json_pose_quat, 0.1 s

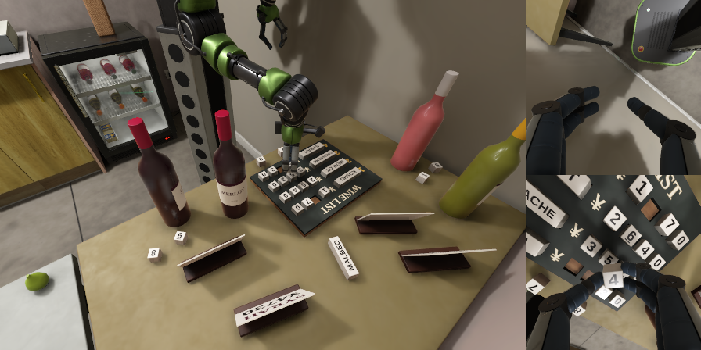R 378 -311 901, 6 -12 -99, 30 -94 14, 20, tips 0 -19 145, 12 18 147, -12 18 147. L 118 225 1044, 32 0 -95, -95 0 -32, 36, tips 0 27 145, 12 -26 146, -12 -26 146. Base. Camera 516 -819 1389, -28 64 -72, 92 40 -1
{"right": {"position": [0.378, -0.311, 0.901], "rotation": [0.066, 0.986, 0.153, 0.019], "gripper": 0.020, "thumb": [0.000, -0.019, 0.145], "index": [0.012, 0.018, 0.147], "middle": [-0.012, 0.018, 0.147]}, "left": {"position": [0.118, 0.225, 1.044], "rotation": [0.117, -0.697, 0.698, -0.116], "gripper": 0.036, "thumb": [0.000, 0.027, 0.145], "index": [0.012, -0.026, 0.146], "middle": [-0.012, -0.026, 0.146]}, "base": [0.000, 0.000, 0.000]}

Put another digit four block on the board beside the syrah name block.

{"right": {"position": [0.363, -0.269, 0.891], "rotation": [0.024, 0.996, -0.091, 0.006], "gripper": 0.005, "thumb": [0.000, -0.010, 0.142], "index": [0.012, 0.011, 0.144], "middle": [-0.012, 0.011, 0.145]}, "left": {"position": [0.118, 0.224, 1.045], "thumb": [0.000, 0.026, 0.145]}}
